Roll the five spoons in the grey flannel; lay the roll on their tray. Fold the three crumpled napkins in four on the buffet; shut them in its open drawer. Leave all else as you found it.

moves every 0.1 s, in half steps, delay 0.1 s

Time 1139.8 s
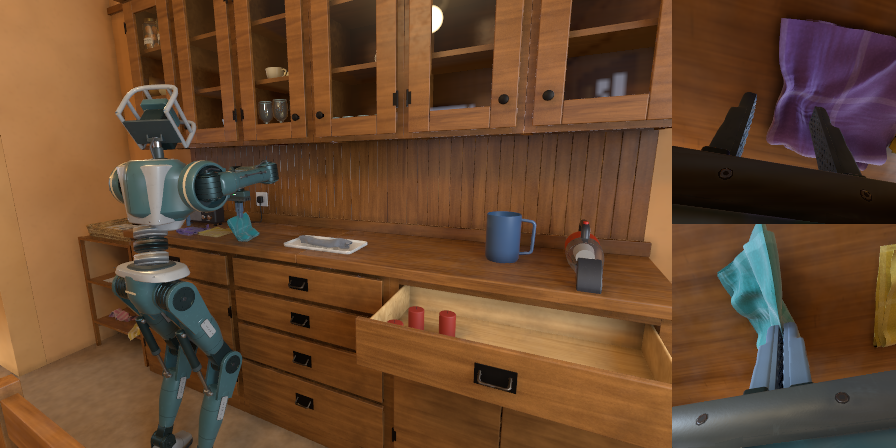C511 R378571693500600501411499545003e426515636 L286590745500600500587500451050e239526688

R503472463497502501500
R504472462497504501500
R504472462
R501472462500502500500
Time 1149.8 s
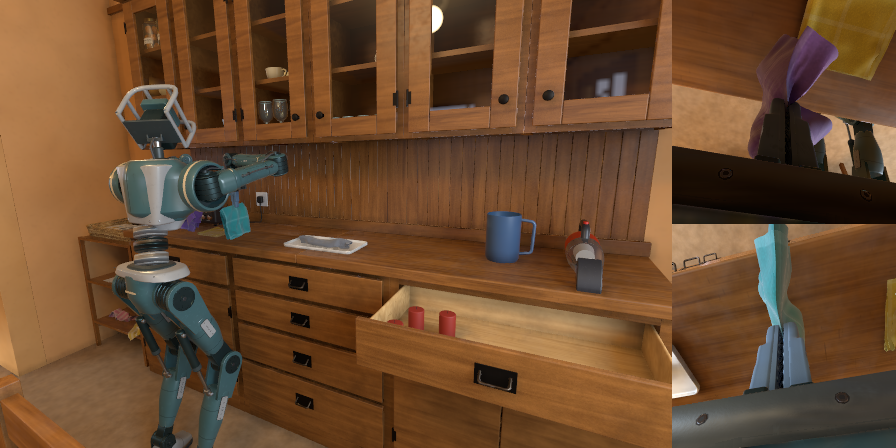C511 R380556673499600500413499550003e438506625 L309555719500600499587499450002e242519690

L536498473
L534498472
L533498474
L530498477
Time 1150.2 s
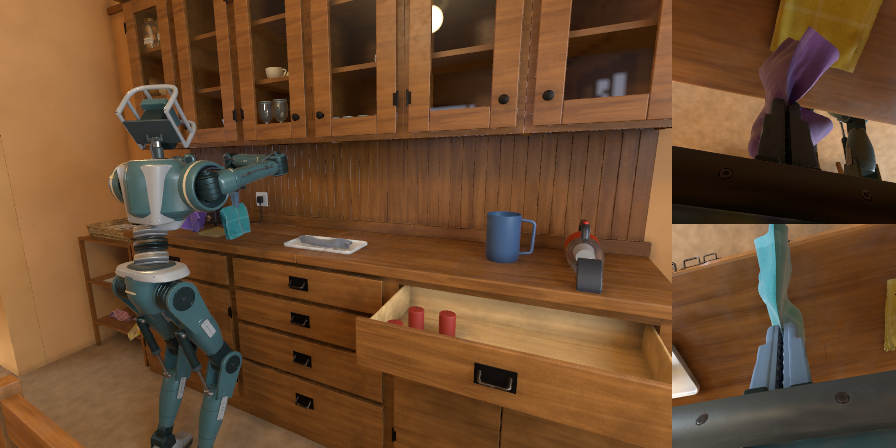C511 R380556673499600500413499550003e438506625 L317555713500600499587499450002e247518693

L522500482
L514500489
L507500495
hold
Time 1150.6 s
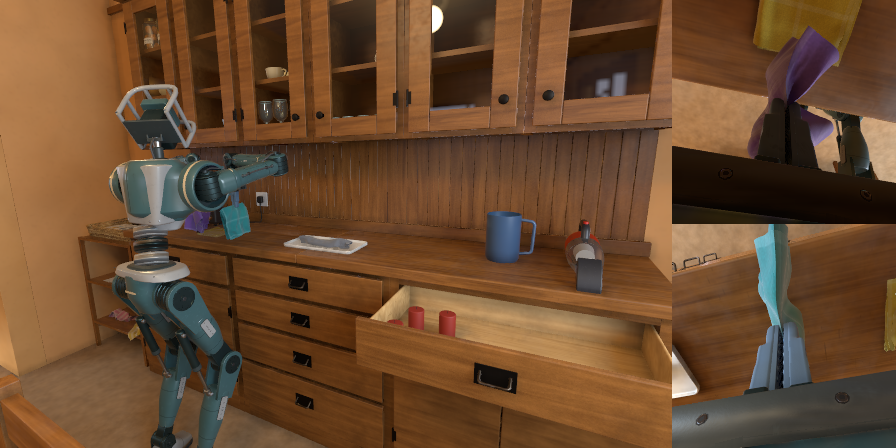C511 R380556673499600500413499550003e438506625 L322555709500600499587499450002e250518695

hold
hold
hold
hold
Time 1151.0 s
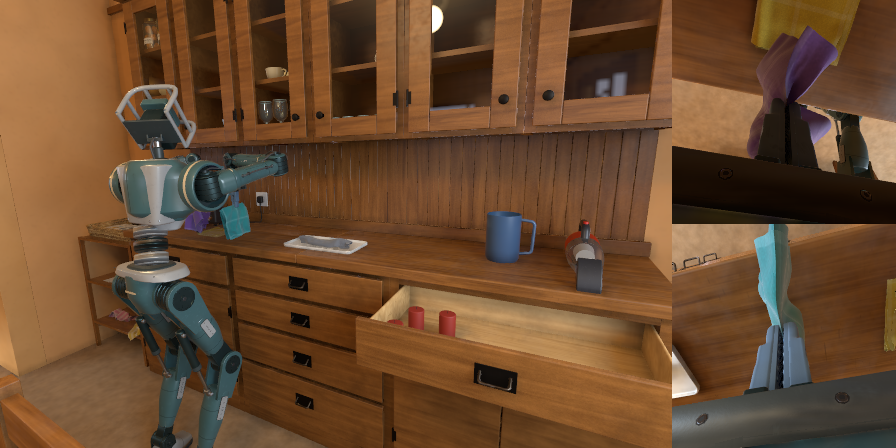C511 R380556673499600500413499550003e438506625 L322555709501600499587499450002e250518695

hold
hold
hold
hold
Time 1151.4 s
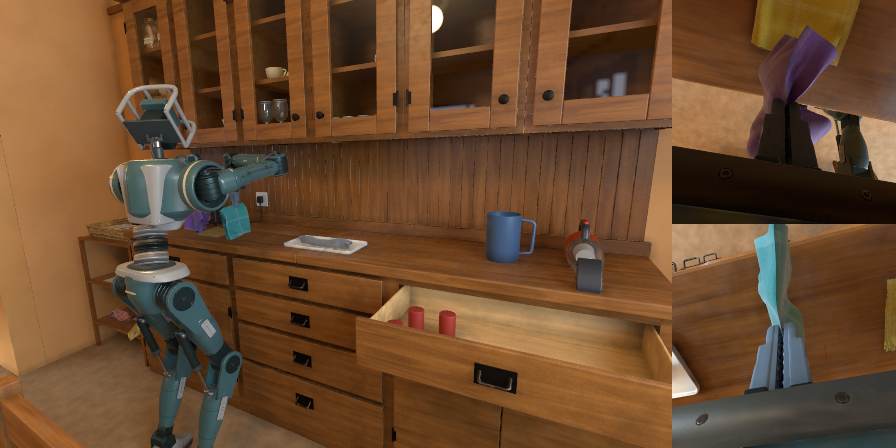C511 R380556673499600500413499550003e438506625 L322555709500600499587499450002e250518695

hold
hold
hold
B500499500
